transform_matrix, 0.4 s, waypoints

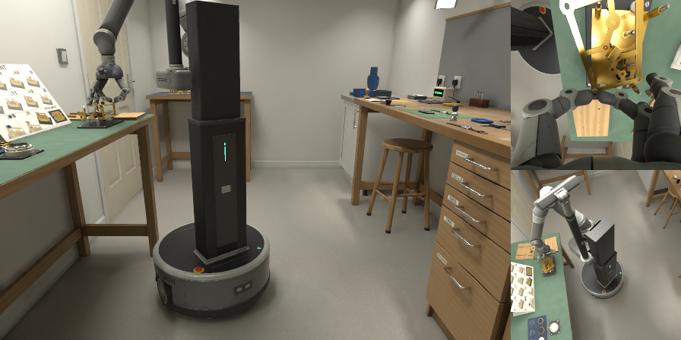R 281 341 979, 1 1 -100, 58 81 1, 8, tips 0 -18 158, 30 95 176, 0 13 160, -30 95 176. Base. Camera -1386 684 1130, 79 -54 -30, -57 -82 0
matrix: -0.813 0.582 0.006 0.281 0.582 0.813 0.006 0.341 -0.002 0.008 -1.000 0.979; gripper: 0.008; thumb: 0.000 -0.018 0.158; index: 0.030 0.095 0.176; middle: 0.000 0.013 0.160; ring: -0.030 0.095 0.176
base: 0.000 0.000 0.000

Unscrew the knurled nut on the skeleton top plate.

matrix: -0.849 0.528 0.005 0.281 0.528 0.849 0.005 0.341 -0.002 0.007 -1.000 0.981; gripper: 0.000; thumb: 0.000 -0.014 0.157; index: 0.030 0.096 0.176; middle: 0.000 0.008 0.157
